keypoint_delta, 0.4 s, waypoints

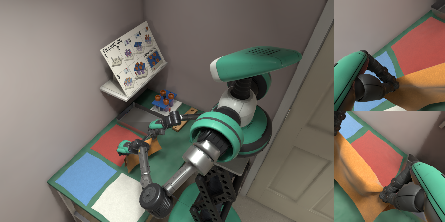R -58 1097 901, -8 100 -4, -88 -5 48, 0, tips 15 47 124, 23 47 125, 7 57 127, -10 43 56, -22 42 51. L -200 1098 787, -7 99 9, 82 10 -56, 0, tips 14 -47 124, 23 -45 124, 7 -58 126, -10 -43 56, -22 -42 51. Base. Camera 1273, 1 70 71, 100 -1 0

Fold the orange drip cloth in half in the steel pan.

R481501492494499501496499504t504529486i496486493m497482491r500500500l501499501 L468500508497501502492498510t505471485i495512494m498516491r500500500l500500500 B500500500
